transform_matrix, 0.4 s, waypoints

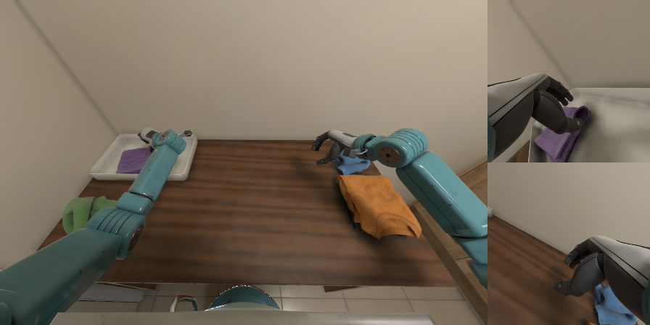R 537 -254 953, 16 34 -93, 99 0 17, 41, tips 15 19 124, 21 75 125, 4 75 125. L 667 380 884, 35 37 -86, -37 -79 -49, 41, tips 15 -19 124, 21 -75 125, 4 -75 125. Base. Head 0 49. Camera 149 0 1352, 66 0 -75, 0 -100 0
right matrix: -0.062 0.985 0.160 0.537 0.939 0.003 0.343 -0.254 0.338 0.172 -0.926 0.953; gripper: 0.041; thumb: 0.015 0.019 0.124; index: 0.021 0.075 0.125; middle: 0.004 0.075 0.125
left matrix: 0.858 -0.371 0.354 0.667 -0.494 -0.786 0.373 0.380 0.140 -0.495 -0.858 0.884; gripper: 0.041; thumb: 0.015 -0.019 0.124; index: 0.021 -0.075 0.125; middle: 0.004 -0.075 0.125
base: 0.000 0.000 0.000
head: -0.001 0.849

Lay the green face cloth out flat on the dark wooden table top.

right matrix: -0.062 0.985 0.164 0.538 0.938 0.002 0.346 -0.254 0.340 0.175 -0.924 0.952; thumb: 0.015 0.018 0.124
left matrix: 0.861 -0.371 0.349 0.664 -0.491 -0.786 0.376 0.379 0.134 -0.495 -0.858 0.886; gripper: 0.044; thumb: 0.015 -0.015 0.124; index: 0.021 -0.078 0.125; middle: 0.004 -0.078 0.125
head: 0.001 0.850
